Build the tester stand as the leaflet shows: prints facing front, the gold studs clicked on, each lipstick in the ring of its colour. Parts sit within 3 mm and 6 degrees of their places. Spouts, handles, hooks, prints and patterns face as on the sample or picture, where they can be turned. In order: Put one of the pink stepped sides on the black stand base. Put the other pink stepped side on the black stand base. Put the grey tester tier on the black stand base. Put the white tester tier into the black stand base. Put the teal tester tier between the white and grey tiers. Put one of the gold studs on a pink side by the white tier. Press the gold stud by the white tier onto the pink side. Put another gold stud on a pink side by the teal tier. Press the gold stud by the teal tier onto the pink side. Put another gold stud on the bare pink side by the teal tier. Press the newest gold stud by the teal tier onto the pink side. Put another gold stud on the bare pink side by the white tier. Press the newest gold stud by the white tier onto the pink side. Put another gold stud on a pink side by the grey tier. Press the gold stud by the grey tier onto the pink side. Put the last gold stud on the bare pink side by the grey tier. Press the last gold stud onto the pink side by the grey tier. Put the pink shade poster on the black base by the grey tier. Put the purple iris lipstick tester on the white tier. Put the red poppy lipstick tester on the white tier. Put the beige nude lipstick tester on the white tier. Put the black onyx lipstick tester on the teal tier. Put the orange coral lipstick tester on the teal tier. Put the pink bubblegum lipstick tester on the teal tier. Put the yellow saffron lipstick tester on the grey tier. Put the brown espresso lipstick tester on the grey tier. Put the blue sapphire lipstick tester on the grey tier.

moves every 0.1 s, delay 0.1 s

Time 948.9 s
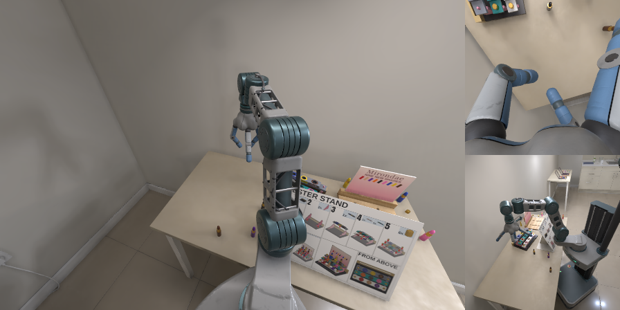C539 R514610405500600500400500495027t500477657i624500638m500523657r376500638e529556335

R501500500 B500500530
B500500521
R501500500 B500500512
R502500500 B499500503
B494500494
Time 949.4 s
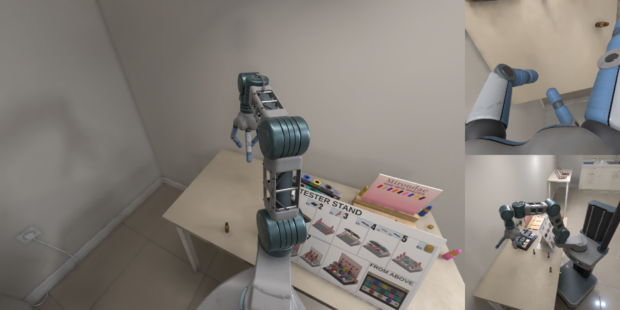C539 R514611405500600500400500496027t500477657i624500638m500523657r376500638e529556335

B485500483
B476501471
B467501461
R502499499 B459502453
B451502446
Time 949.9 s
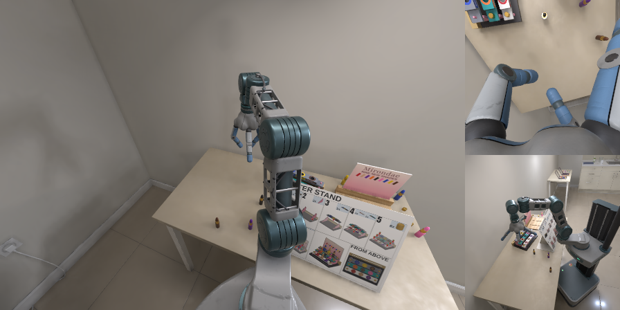C539 R515611405500600500400500495027t500477657i624500638m500523657r376500638e530556334

B445503439
R501500500 B440504434
B436504428
B433505427
B431505425
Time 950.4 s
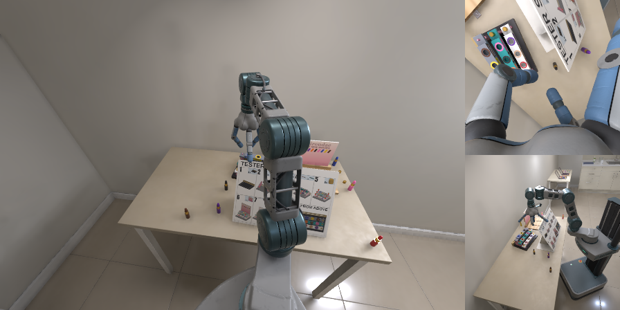C539 R515611405500600500400500495027t500477657i624500638m500523657r376500638e529556335

R500499499 B431505425
B432505426
B435505428
B438504433
B443504439
